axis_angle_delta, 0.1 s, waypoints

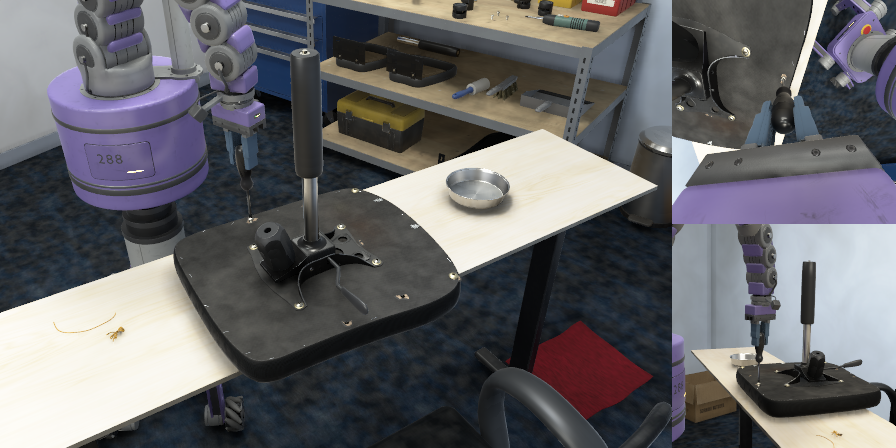R 337 299 212, -2 1 -100, -63 -78 0, 29. Base. Camera 1474 411 826, -82 5 -57, 7 100 -1

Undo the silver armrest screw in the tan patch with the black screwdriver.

position: 0.0 0.2 0.0; rotation: -0.01 0.00 1.00 54.4; gripper: 0.0
base: 0.0 0.1 0.0
